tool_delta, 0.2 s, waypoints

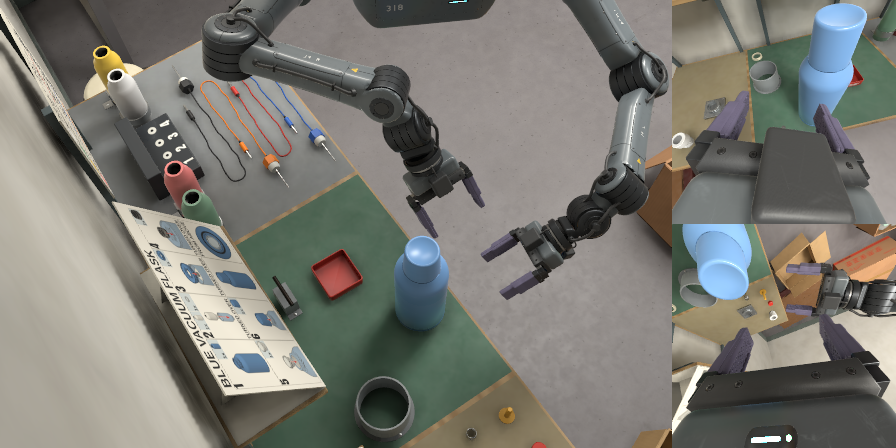R 120 1198 656, 41 82 -39, 86 -21 47, 94. L 212 1354 602, -82 45 -35, -24 27 93, 94. Camera 1627, -8 88 47, 100 9 0

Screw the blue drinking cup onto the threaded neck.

done
